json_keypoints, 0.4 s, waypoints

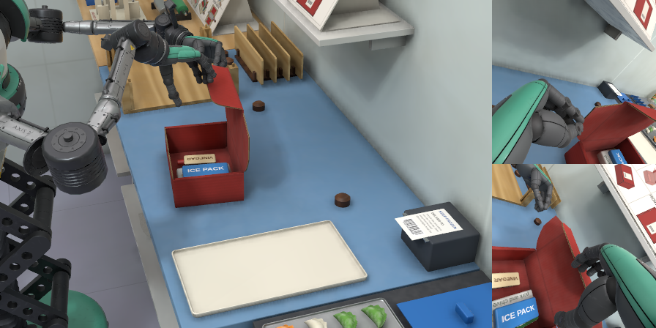R 498 -30 255, 30 1 -96, 67 71 21, 73, tips 15 3 124, 21 91 125, 4 91 126, -13 91 121, -27 92 108. L 582 227 183, 2 -95 -31, -100 -1 -5, 0, tips 15 -41 124, 21 -51 126, 4 -49 125, -13 -51 122, -28 -53 109. Base. Camera 389 -1490 975, 13 84 -53, 99 -16 -1
{"right": {"points": [462.6, -31.1, 369.8, 466.9, -63.4, 245.2, 529.2, 3.0, 265.0], "thumb": [14.9, 2.9, 124.2], "index": [21.1, 90.5, 125.4], "middle": [4.1, 91.5, 125.7], "ring": [-12.5, 91.2, 121.5], "little": [-26.9, 91.9, 108.2]}, "left": {"points": [579.3, 341.3, 220.5, 571.6, 227.3, 182.5, 591.6, 227.4, 183.4], "thumb": [14.5, -41.1, 123.7], "index": [21.2, -51.0, 125.6], "middle": [4.2, -49.4, 124.8], "ring": [-12.6, -50.8, 121.7], "little": [-27.6, -52.9, 109.5]}, "base": [0.0, 0.0, 0.000]}

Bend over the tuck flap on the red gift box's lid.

{"right": {"points": [500.6, -32.5, 422.9, 481.3, -64.0, 299.8, 545.7, 1.2, 307.4], "thumb": [14.9, 4.4, 124.2], "index": [21.1, 89.0, 125.4], "middle": [4.2, 89.6, 125.6], "ring": [-12.5, 89.8, 121.4], "little": [-27.6, 91.0, 108.7]}, "left": {"points": [579.2, 341.2, 220.5, 571.6, 227.2, 182.5, 591.5, 227.3, 183.4], "thumb": [15.6, -43.4, 123.1], "index": [20.9, -48.8, 124.8], "middle": [4.3, -48.9, 124.4], "ring": [-12.6, -51.0, 121.7], "little": [-27.5, -53.7, 109.4]}}
